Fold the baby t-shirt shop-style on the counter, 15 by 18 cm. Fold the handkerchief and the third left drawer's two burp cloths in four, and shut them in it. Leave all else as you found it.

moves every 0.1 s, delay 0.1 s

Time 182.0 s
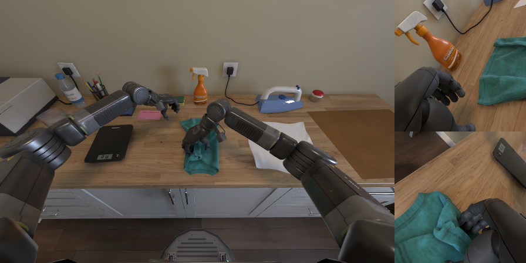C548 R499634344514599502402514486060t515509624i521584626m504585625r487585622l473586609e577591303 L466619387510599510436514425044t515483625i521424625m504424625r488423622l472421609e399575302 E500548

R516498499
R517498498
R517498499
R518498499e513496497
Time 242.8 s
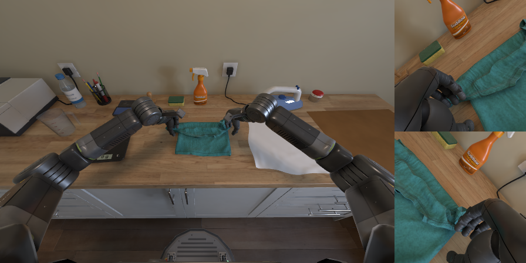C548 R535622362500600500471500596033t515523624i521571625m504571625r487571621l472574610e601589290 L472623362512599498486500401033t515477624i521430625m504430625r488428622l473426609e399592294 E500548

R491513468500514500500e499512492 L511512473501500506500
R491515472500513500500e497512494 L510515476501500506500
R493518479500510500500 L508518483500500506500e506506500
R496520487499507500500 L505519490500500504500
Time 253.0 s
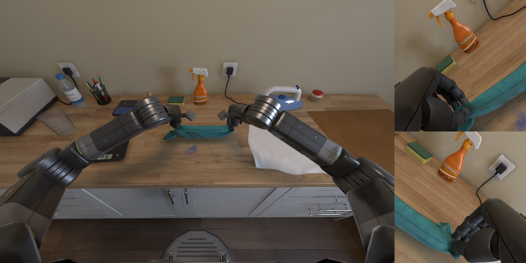C548 R532607358493599515490484598000t514540625i520553626m503551626r487547622l472549609e602589289 L476608358507599514489515402000t517457622i521443625m504444624r488447622l472446609e401589297 E500548

R501473511506499502500 L498472512506500498500
R501470513507500503500 L498470513507501497500
R501470513506500503500 L498470514507501497500
R500469514507500503500 L498470514507500497500
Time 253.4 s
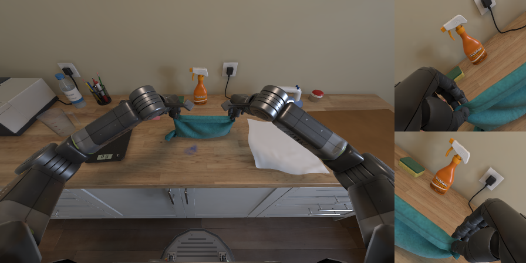C548 R532597364490597523490476597000t514540625i520553626m503551626r487547622l472549609e602586291 L476597364511597523489524403000t517457622i521443625m504444624r488447622l472446609e401585299 E500548

R500469515507499503500 L499470515507500497500
R500470516507499503500 L499470516507501497500e500488506
R501471516507500503500 L499471516507501497500e500487506
R500471517507500503500 L498471517507500497500
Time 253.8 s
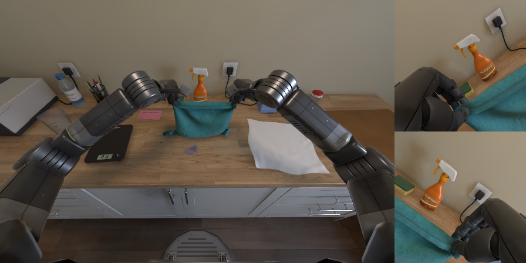C548 R532586370486594530490468594000t514540625i520553626m503551626r487547622l472549609e601583293 L476587370514594530490532406000t517457622i521443625m504444624r488447622l472446609e401582301 E500548

R501472517507500502500e497489507 L499472517507500498500
R500472517508499501500 L499472518508500498500
R500472518508500501500 L499473518508500499500
R500473519508500502500 L499473519508500499500
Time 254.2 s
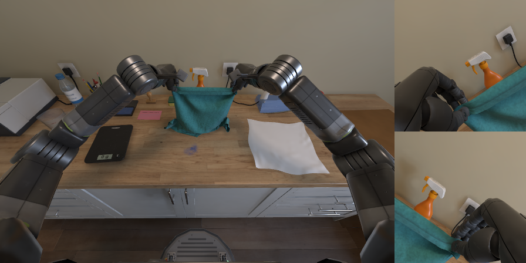C548 R532576377483591539491459591000t513540625i520553626m503551626r487547622l472549609e600580296 L476576377517590539490541409000t517457622i521443625m504444624r488447622l472446609e402578303 E500548

R500473519508500502500 L500473520508500499500
R500474520508500501500 L499474520508500498500
R500474521508500501500 L499475520508500498500
R500475521508500501500 L499475520508500499500
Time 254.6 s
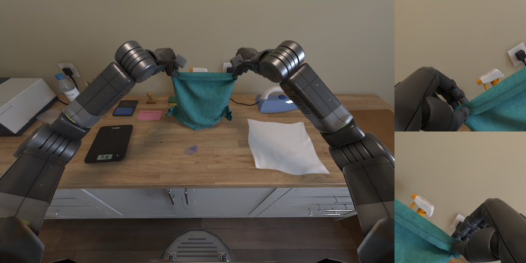C548 R532564387481585549491448585000t513540625i520553626m503552626r487547622l472549609e596576300 L475564387519585549491551415000t517457622i521443625m504444624r488447622l472446609e405574306 E500548

R500477519508500501500 L499477520508500499500
R500480517507500501500 L499480518507500499500
R501484514506500501500 L500484514506500499500
R500488510 L500488509504500499500
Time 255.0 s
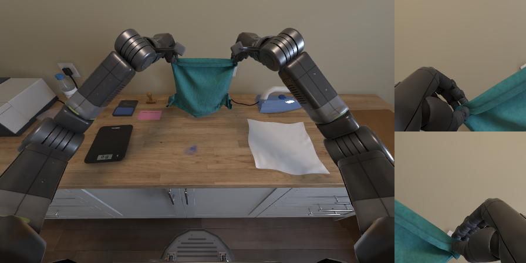C548 R532555396480579557492440580000t513540625i520553626m503552626r487547622l472549609e593574303 L475555396520579557492560420000t517457622i521442625m504444624r488447622l472446609e408571308 E500548

R500493504502500500500 L499494504
L499496501
hold
hold
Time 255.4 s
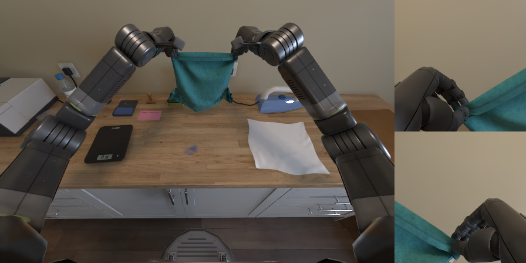C548 R533553398480578559492438578000t513540625i520553626m503552626r487547622l472549609e592573303 L475553398521578559492562422000t517457622i521442625m504444624r488447622l472446609e409571308 E500548

R500499499
hold
hold
hold
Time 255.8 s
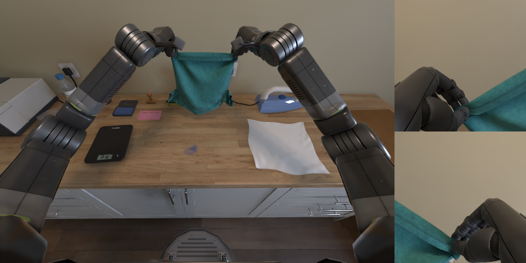C548 R533553398480578559492438578000t513540625i520553626m503552626r487547622l472549609e592573303 L475553398521578559492562422000t517457622i521442625m504444624r488447622l472446609e409571308 E500548

hold
hold
hold
hold
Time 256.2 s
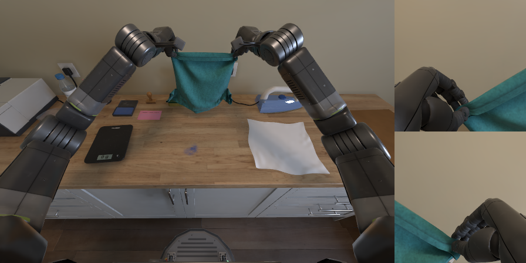C548 R533553398480578559492438578000t513540625i520553626m503552626r487547622l472549609e592573303 L475553398521578559492562422000t517457622i521442625m504444624r488447622l472446609e409571308 E500548

hold
hold
hold
hold
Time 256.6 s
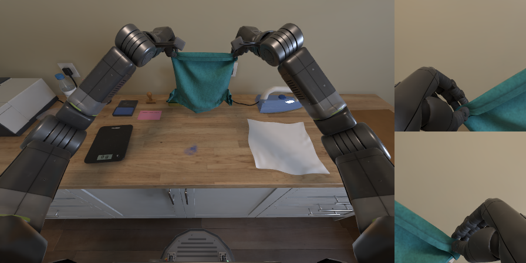C548 R533553398480578559492438578000t513540625i520553626m503552626r487547622l472549609e592573303 L475553398521578559492562422000t517457622i521442625m504444624r488447622l472446609e409571308 E500548

hold
hold
hold
hold
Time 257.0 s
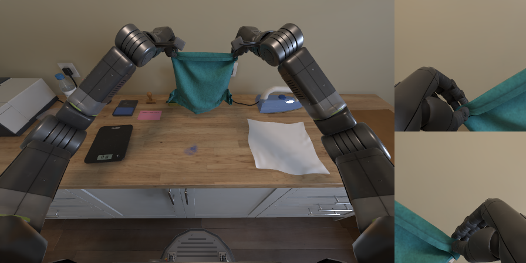C548 R533553398480578559492438578000t513540625i520553626m503552626r487547622l472549609e592573303 L475553398521578559492562422000t517457622i521442625m504444624r488447622l472446609e409571308 E500548

hold
hold
hold
R499502502 L500502502
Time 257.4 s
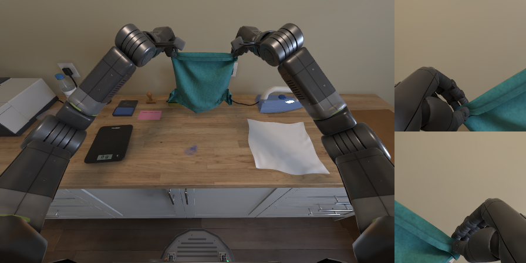C548 R533553398480578559492438578000t513540625i520553626m503552626r487547622l472549609e592573303 L475553398521578559492562422000t517457622i521442625m504444624r488447622l472446609e409571308 E500548

R499506506 L501506505
R499512507 L501513506500501501500
R499517505 L501518504
R499522497499500500500 L500522496499500501500
